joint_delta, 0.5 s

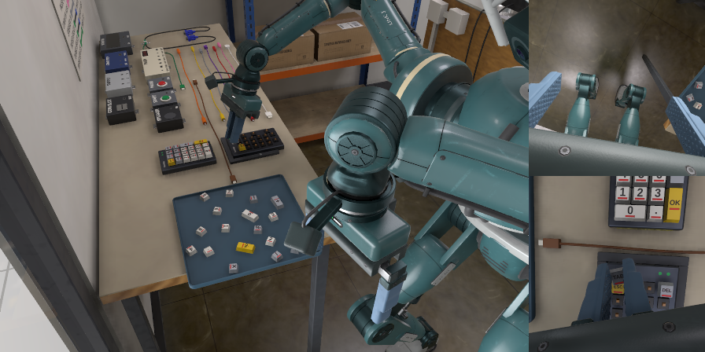R joints 26 123 -48 110 118 -46 171, 338 -542 865, 35 1 -94, 1 -100 0, 14. L joints 125 13 -102 71 -57 98 -123, 479 42 1047, 0 0 -100, 0 -100 0, 110. Torso joints 253. Base. Camera 714 264 1465, -38 -67 -64, -85 53 -4

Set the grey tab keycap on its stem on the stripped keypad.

R341617492533646659520495 L499501500502499498501500 T502 B500500500
